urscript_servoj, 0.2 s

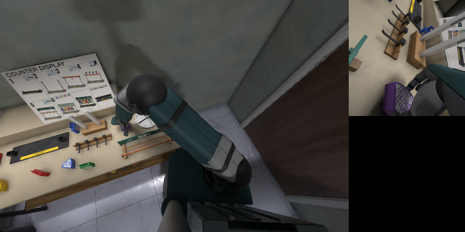R joints -61 49 102 -4 -28, 342 504 35, 24 -16 -96, 11 99 -13, 30, tips 15 15 124, 15 76 126, 6 45 63. Torso joints 672. Base. Head 2 62. Camera 4 176 804, 47 2 -88, 4 -100 0
servoj([-1.0647, 0.8631, 1.7836, -0.0705, -0.4971])
rq_move(175)
set_thumb([0.015, 0.015, 0.124])
set_index([0.015, 0.076, 0.126])
set_middle([0.006, 0.045, 0.063])
set_torso([0.672])
set_base([0.000, 0.000, 0.0000])
set_head([0.0415, 1.0808])

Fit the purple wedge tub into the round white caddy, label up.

servoj([-1.0756, 0.8595, 1.8167, -0.1367, -0.6425])
rq_move(216)
set_thumb([0.015, 0.025, 0.123])
set_index([0.016, 0.066, 0.124])
